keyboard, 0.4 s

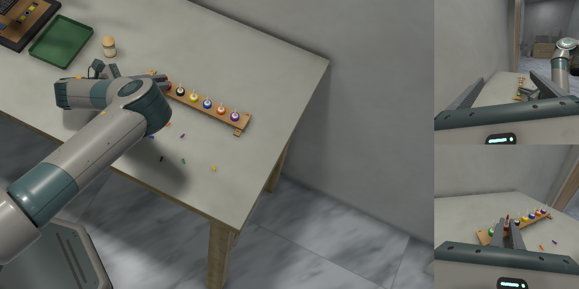R -100 1278 907, 87 31 38, 40 0 -92, 14. L -349 1022 1063, 97 14 -21, -19 -13 -97, 128. Camera 1324, 3 87 49, 100 -4 0

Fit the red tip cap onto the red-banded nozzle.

R> r2 s1 k1 j2 x1
